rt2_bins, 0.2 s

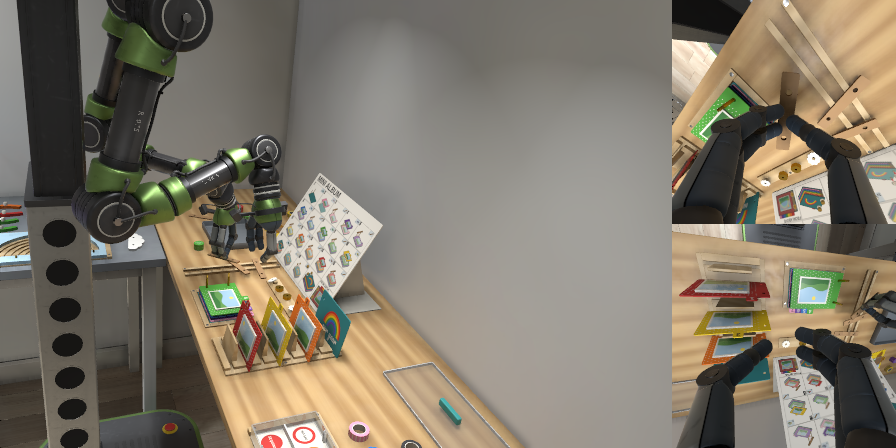R 301 -174 1036, 1 25 -97, -15 96 24, 25, tips 0 -22 146, 12 20 147, -12 21 147. L 289 109 890, -6 -12 -99, 74 67 -12, 2, tips 0 11 144, 12 -8 146, -12 -8 146. Base. Camera -90 -1306 1629, 42 82 -39, 91 -40 12

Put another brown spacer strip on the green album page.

0 128 128 128 128 128 128 204 128 128 128 128 128 128 128 128 128 130 122 130 126 131 156 255 128 128 128 128 128 128 128 128 128 128 128 128
